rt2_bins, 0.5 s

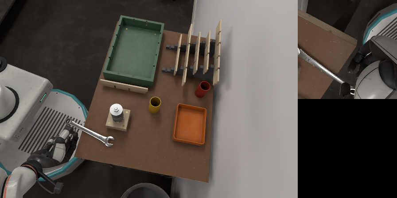R 415 20 4, -1 99 -15, 0 -15 -99, 14, tips 24 42 154, 25 91 156, 9 62 105, -14 57 94, -31 56 84. Camera 701 -68 772, -8 39 -92, 93 36 7

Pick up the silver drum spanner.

0 128 151 125 128 128 122 229 128 128 128 128 128 128 128 128 128 128 128 128 128 128 128
